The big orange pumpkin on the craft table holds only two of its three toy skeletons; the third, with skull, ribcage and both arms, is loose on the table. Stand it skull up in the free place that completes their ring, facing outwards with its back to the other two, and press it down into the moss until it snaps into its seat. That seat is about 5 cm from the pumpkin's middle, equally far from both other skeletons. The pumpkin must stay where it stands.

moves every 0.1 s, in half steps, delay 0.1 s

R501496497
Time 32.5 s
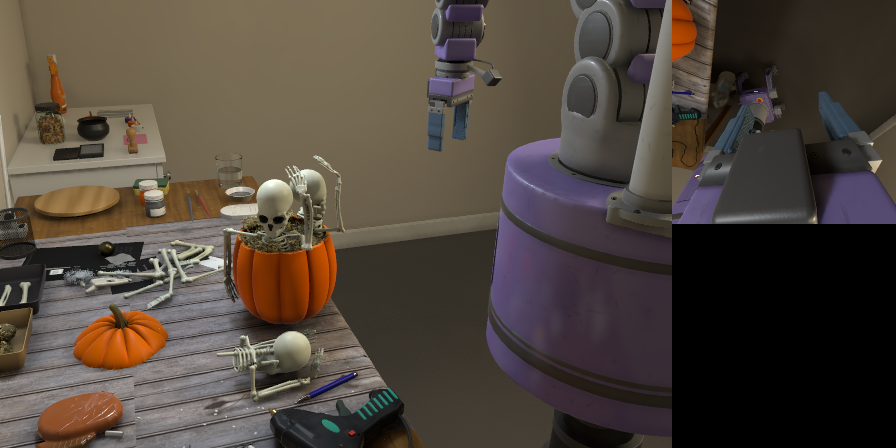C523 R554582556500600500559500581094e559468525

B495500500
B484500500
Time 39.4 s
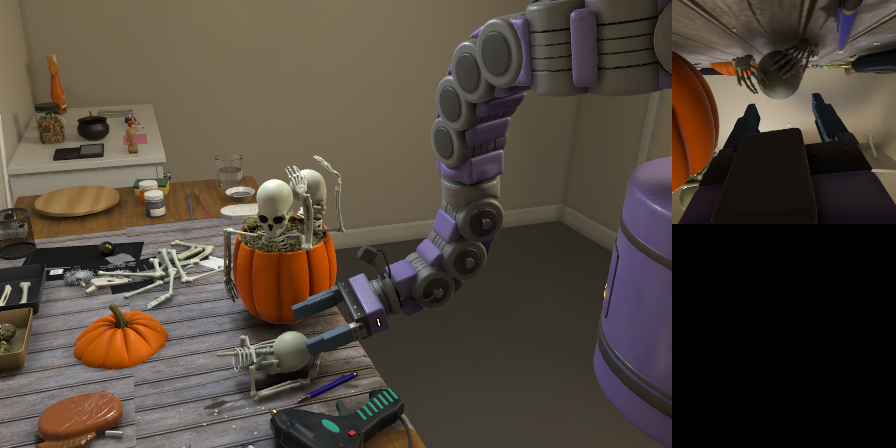C523 R481640470407528475530518406076e548564485

R476530498
R485522497
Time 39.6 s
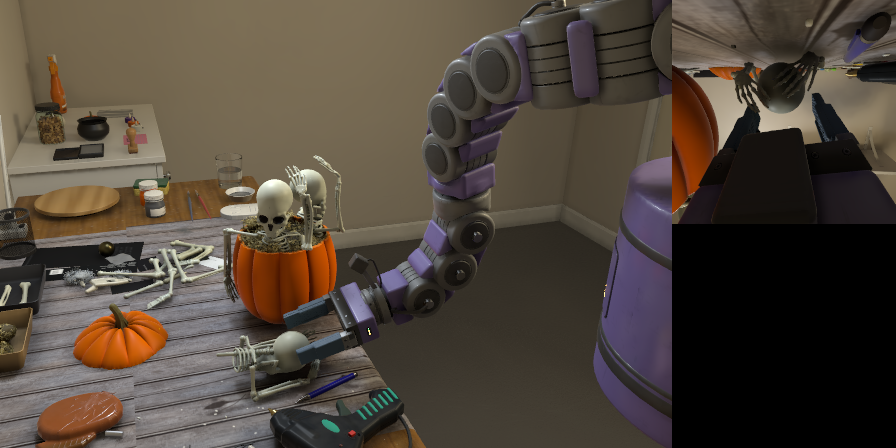C523 R478643470407528475530518406076e545568482

R491512501
R495506499
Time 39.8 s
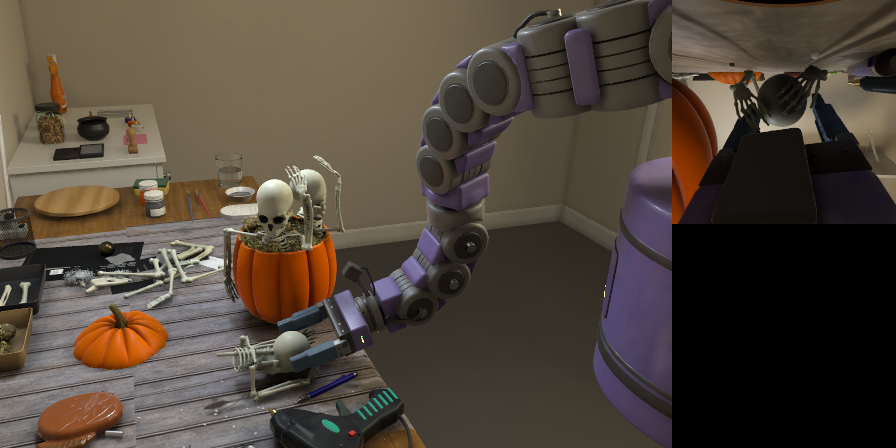C523 R477645470407528476530518406076e544570481

hold
R500500500
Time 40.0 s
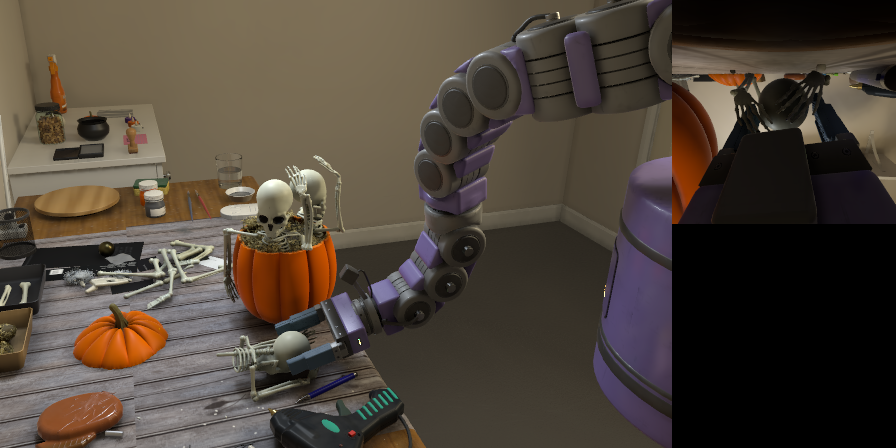C523 R476646470407528476530518406076e544570480

R502498499
R502498499500500500481
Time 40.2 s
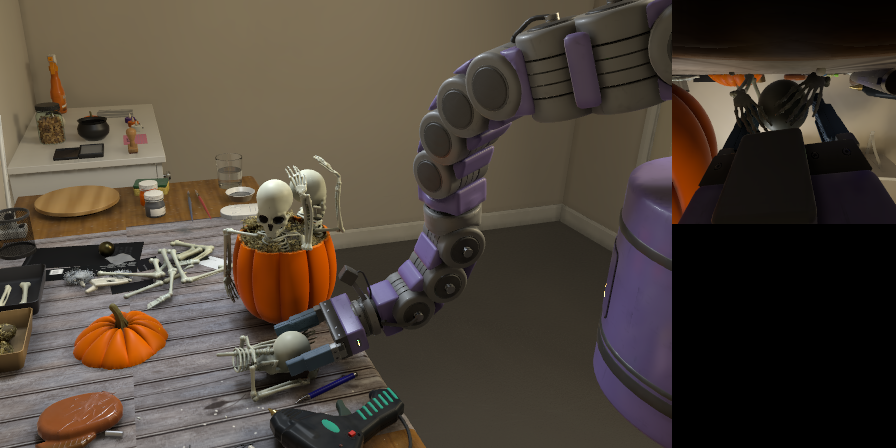C523 R476646470407528476530518406076e544570480

hold
hold
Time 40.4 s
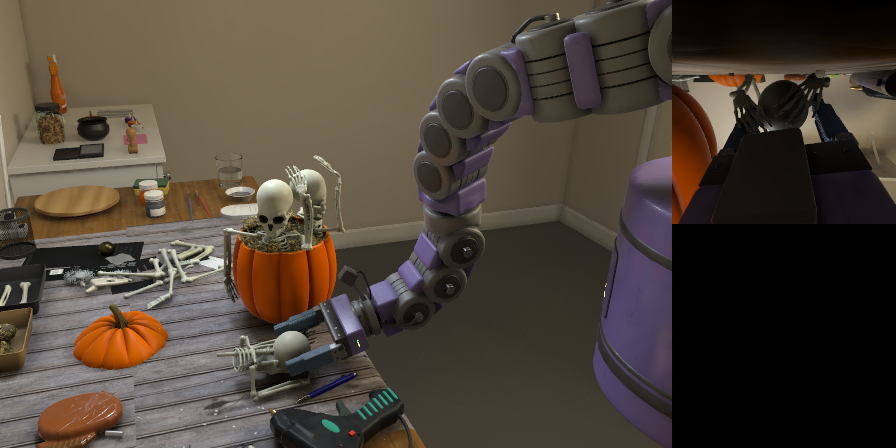C523 R476646470407528476530518406066e543570480

hold
hold
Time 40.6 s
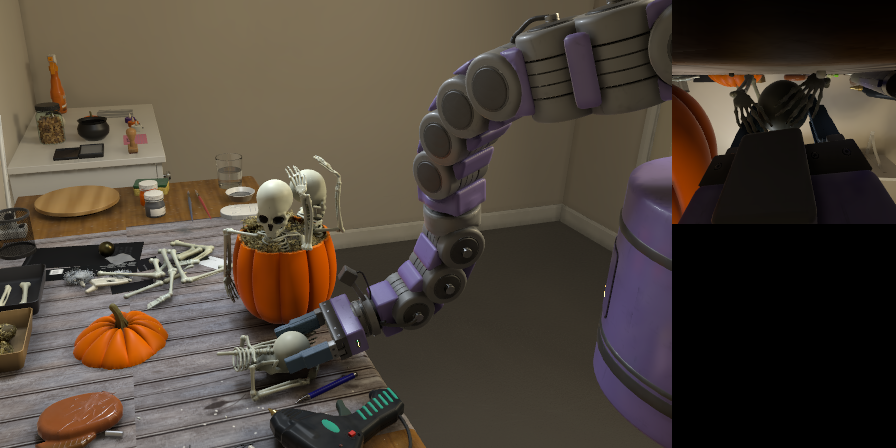C523 R476646470407528476530518406061e544570480

R503496501500500500494
hold
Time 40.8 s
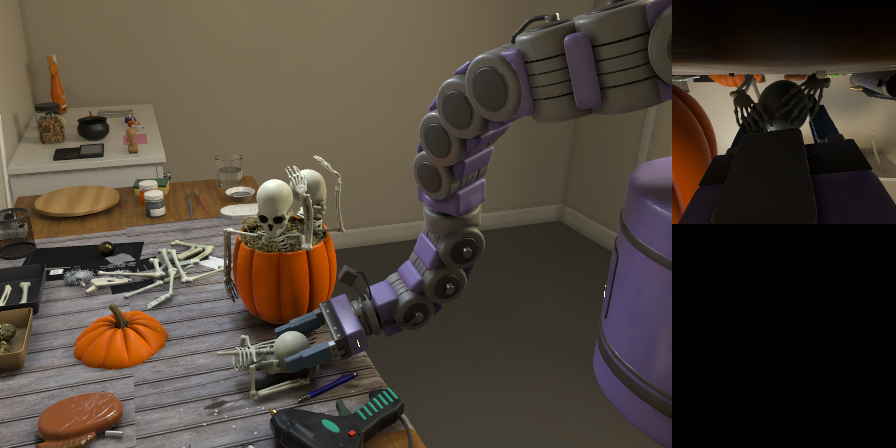C523 R476646470407528476530518406061e544570480

hold
hold
R498478492500500500490
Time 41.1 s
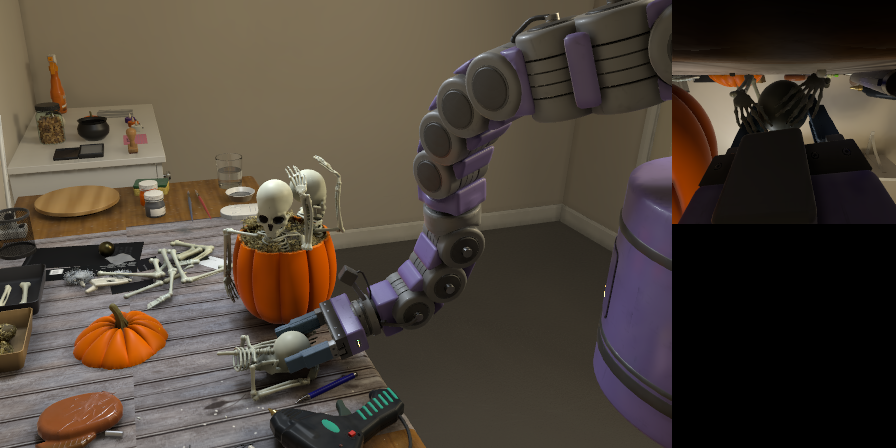C523 R476646470407528476530518406061e544570480

R492456486502500499500
R486436483504498491500
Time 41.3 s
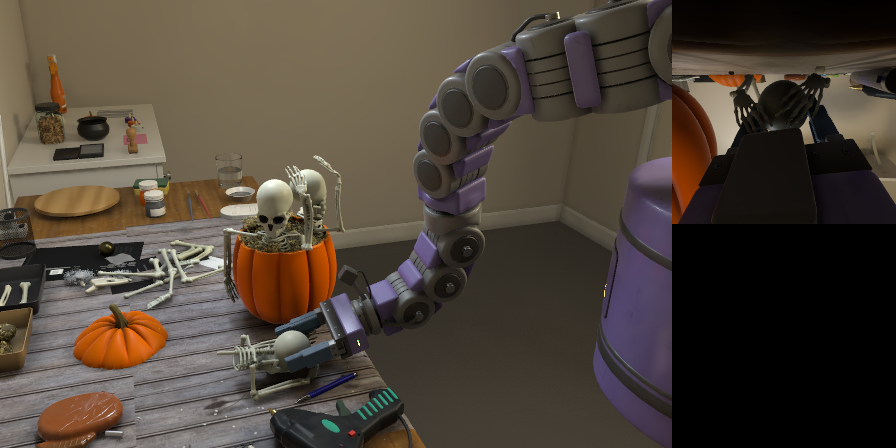C523 R476643469407529476530518406061e543566481

R483426482506498483500
R481420483507496480500
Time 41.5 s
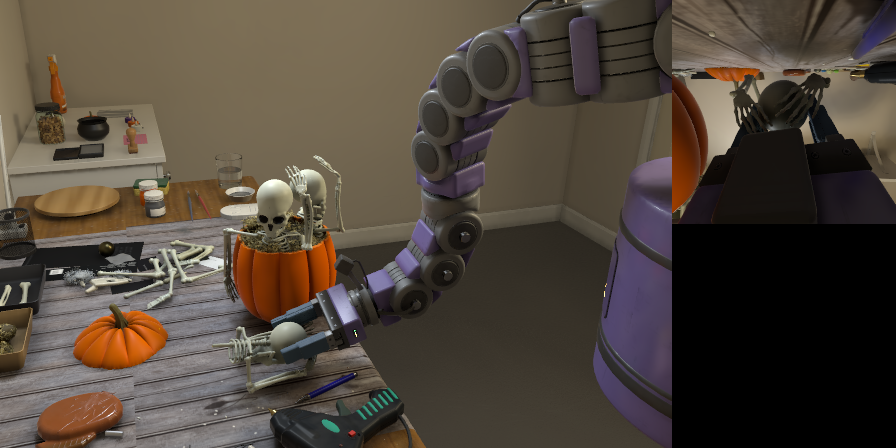C523 R473635467409535477531519407061e542554482

R480418486508492477500
R481418490510492473500
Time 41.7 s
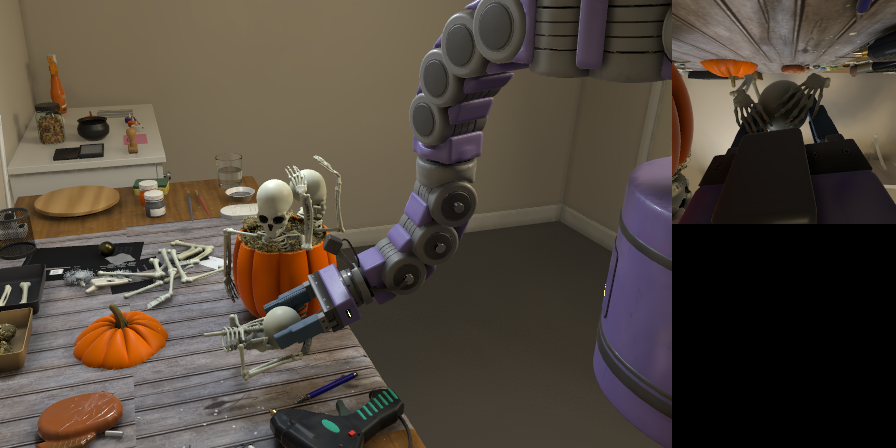C523 R471626465413543476534519408061e541542483

R480410498511490471500
R482406501512488468500
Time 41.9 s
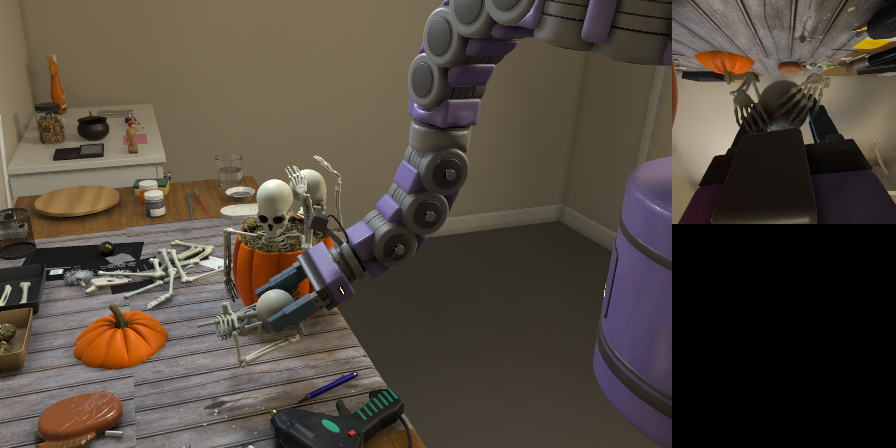C523 R469620464417551476538519409061e539528483

R484408512513486470500
R482414517515486473500
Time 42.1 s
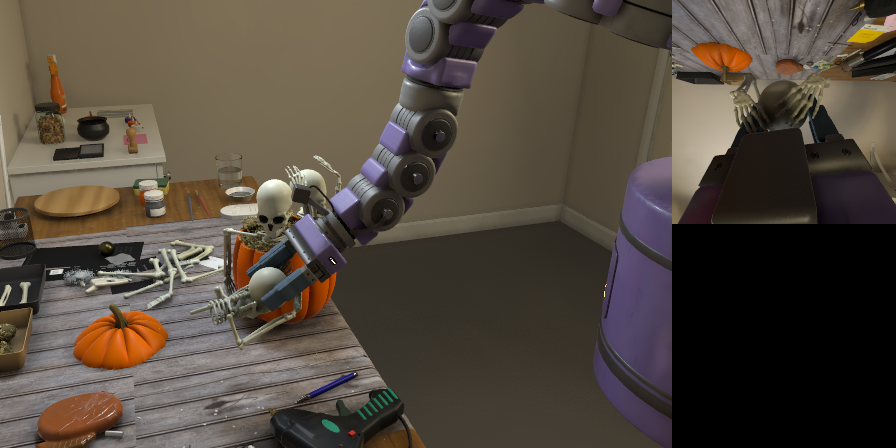C523 R467610464425561474544518412061e536513481

R483416523516484475500
R484414528516484475500e464400461
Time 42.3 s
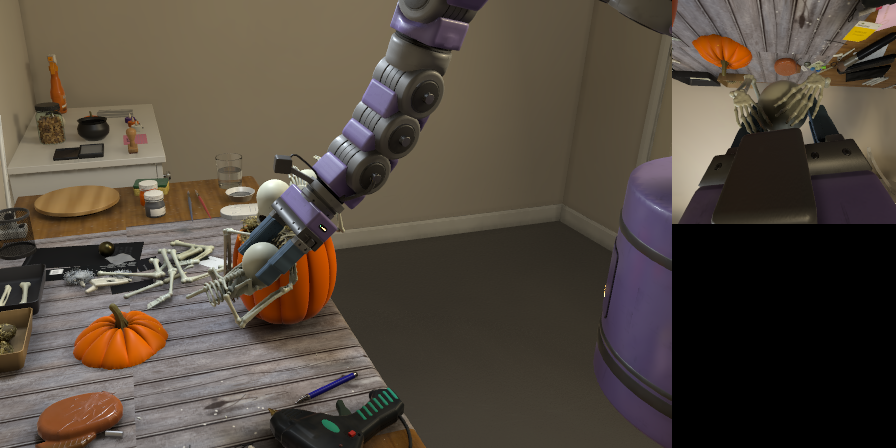C523 R465601466432569474551517416061e532501477

R483414531516482475500e471414466
R480412534516482475500
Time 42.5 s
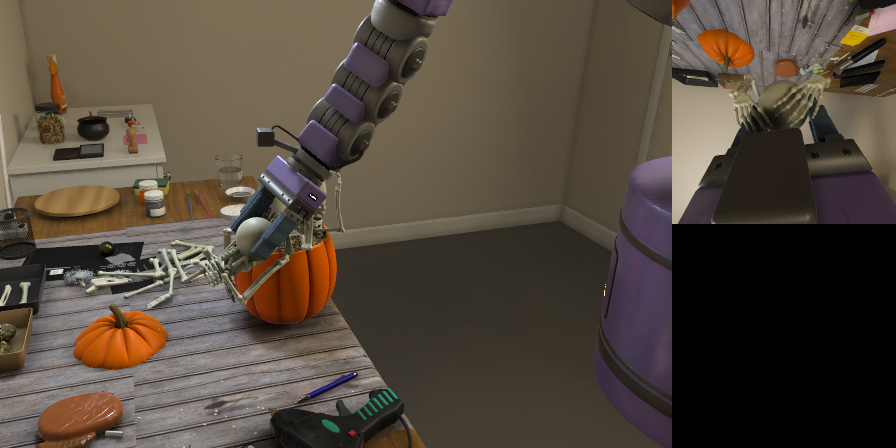C523 R464592468441577473558517420061e529491474

R486416536517478474500
R489418541518478476500
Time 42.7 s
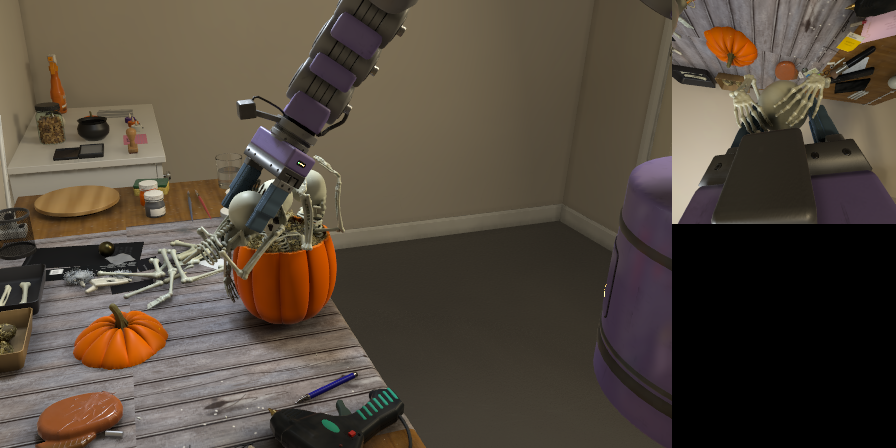C523 R461584472451584475566516426061e527484470

R491426544518476478500
R490432547516476479500e487488526
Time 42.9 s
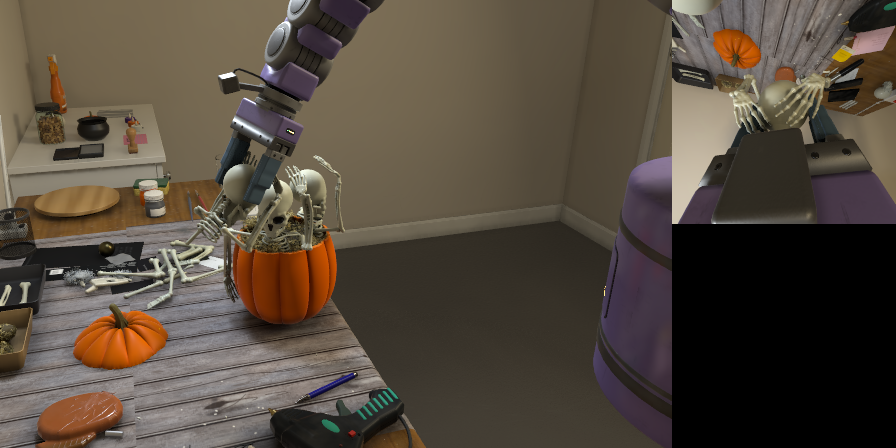C523 R460575476462590478573515434061e526481470

R492436551517476481500e483498531
R495442551520474482500e482512529
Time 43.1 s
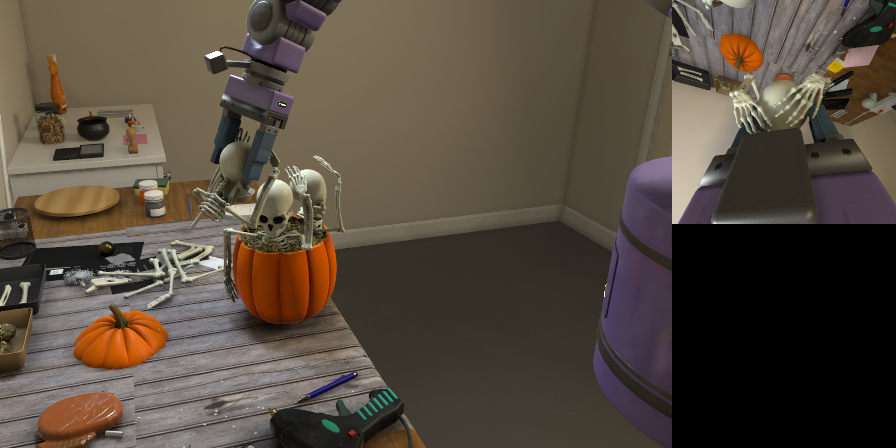C523 R459569481471594480580512442061e524480472

R499448551521472484500e478522526
R500454553521472484500e473526518
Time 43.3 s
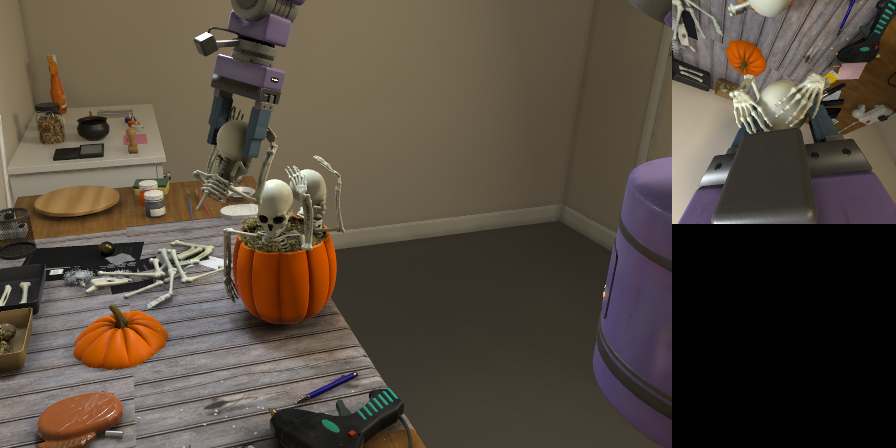C523 R459563486480597486586511451061e523481475

R500458553522472485500e467530510
R500466553521470488500e465538507
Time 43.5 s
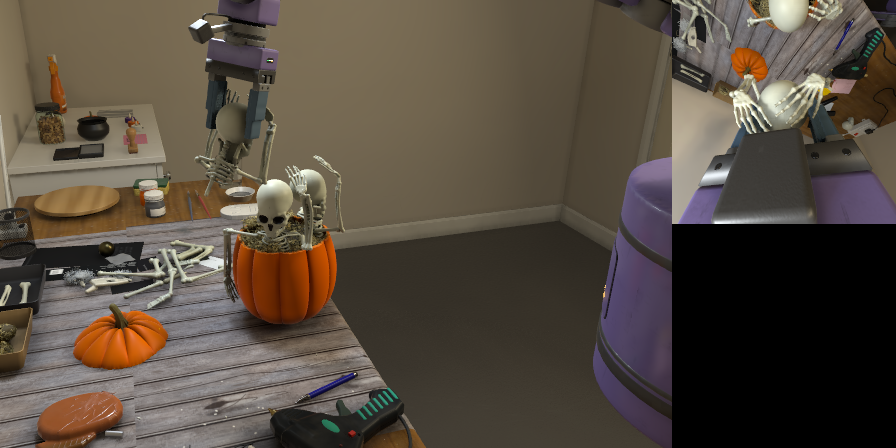C523 R458557493488599493593509464061e519483476

R502470552522470490500e463542500
R506478550522470490500e464550493
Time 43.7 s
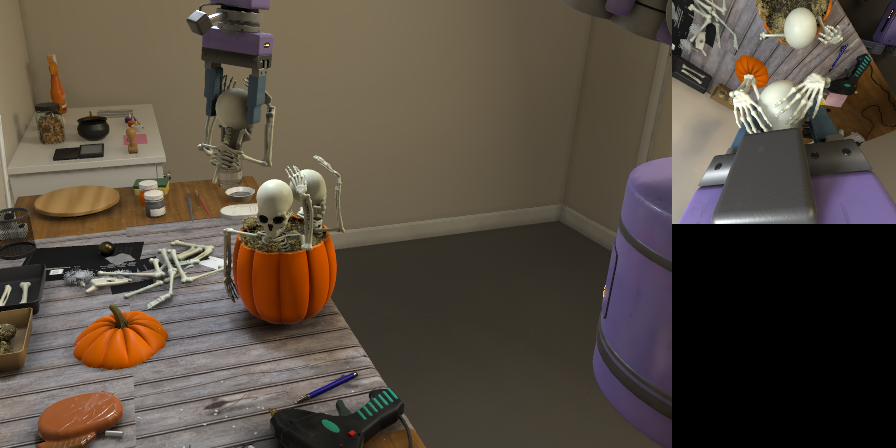C523 R458554498491600498596508472061e516486476

R506484547520470491500e469554486
R508490546521468493500e471546486
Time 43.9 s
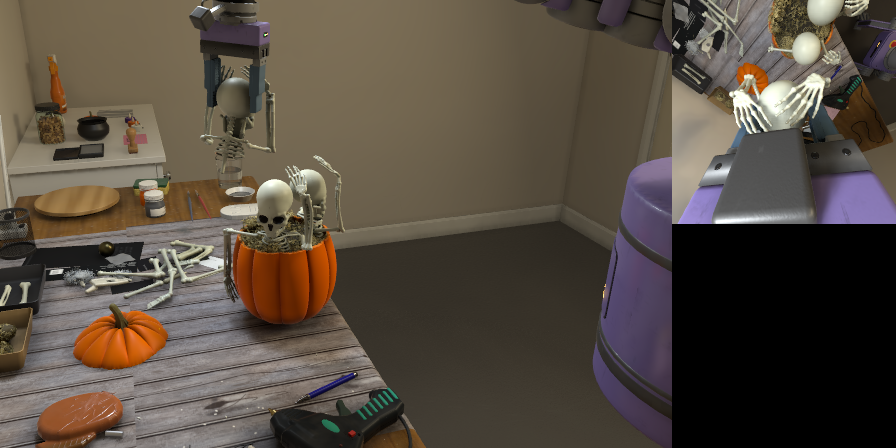C523 R458552504495600507599506486061e514489474

R508494546520468495500e486522492
R512500541519468496500
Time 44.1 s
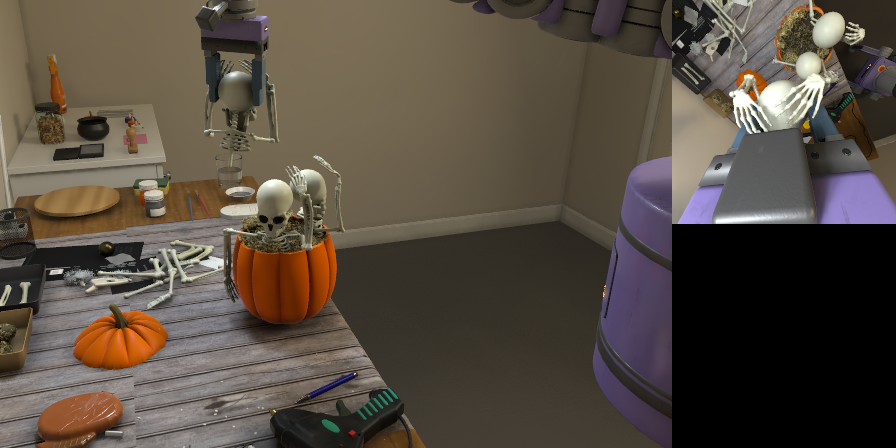C523 R458551510496599514600505498061e512490473

R512504537519468496500
R512506537518468499500
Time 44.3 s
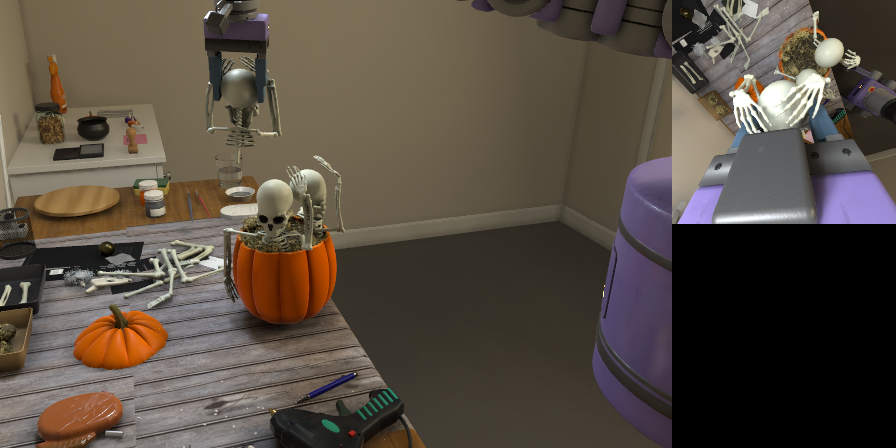C523 R459551513495598518600503507061e514487473

R512516537517466502500
R516522537518464503500
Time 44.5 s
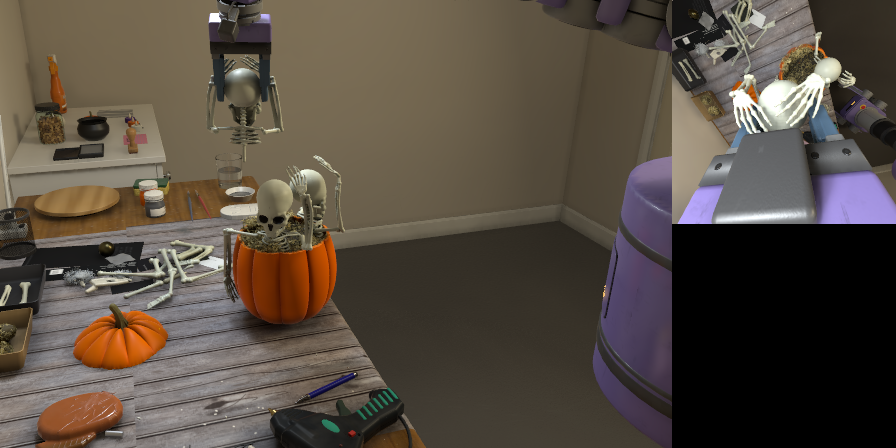C523 R460553517494597524598502519061e516483473

R518528531516464504500
R518534527514464504500
